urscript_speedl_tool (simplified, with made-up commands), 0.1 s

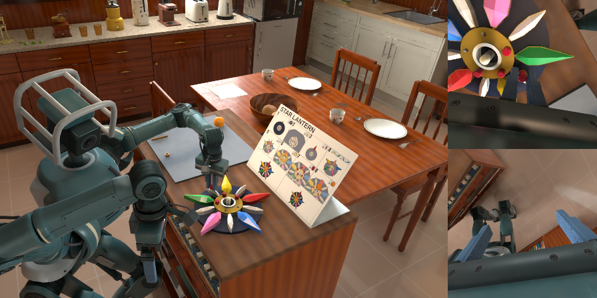R -133 632 530, 0 100 0, -1 0 -100, 110. L -23 827 1009, 0 100 1, -89 0 46, 15. Base. Camera 911, 1 55 83, 100 -2 0

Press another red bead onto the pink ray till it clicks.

right: speedl(in_tool([0.000, 0.000, 0.000, 0.00, 0.00, 0.00]), a=5)
right: rq_move(0)
left: speedl(in_tool([0.108, -0.172, 0.010, 0.00, -0.02, -0.58]), a=5)
left: rq_move(255)
set_base([0.000, 0.000, 0.00])
